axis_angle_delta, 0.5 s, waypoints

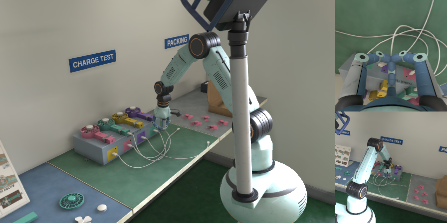R 493 -90 106, 10 -3 -99, 16 99 -1, 0, tips 0 -8 133, 7 4 133, -5 5 132. Base. Camera -369 1011 796, 55 -74 -38, -80 -59 -1

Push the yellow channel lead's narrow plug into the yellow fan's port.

position: 2.5 3.0 0.4; rotation: -0.03 -0.09 1.00 22.6; thumb: 0.0 1.1 -0.8; index: -1.4 -0.7 -1.2; middle: 1.2 -0.9 -1.0
